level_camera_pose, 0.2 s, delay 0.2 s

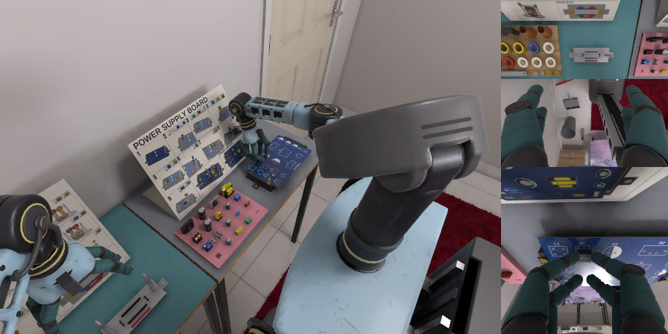R 52 758 757, 34 91 -25, 59 0 81, 15, tips 19 -15 131, 19 17 131, -19 10 130, -19 -10 130. L -269 495 164, 0 100 0, 61 0 79, 112, tips 19 66 131, 19 -66 131, -19 -66 131, -19 66 131. Base. Camera 814, 1 73 68, 100 -2 0
R513689439534591475559500581015t500500500i500500500m500500500r500500500 L433624291500600500561500579112t500500500i500500500m500500500r500500500 B500500500

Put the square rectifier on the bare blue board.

R513690438535590475559500581001t500503499i500495498
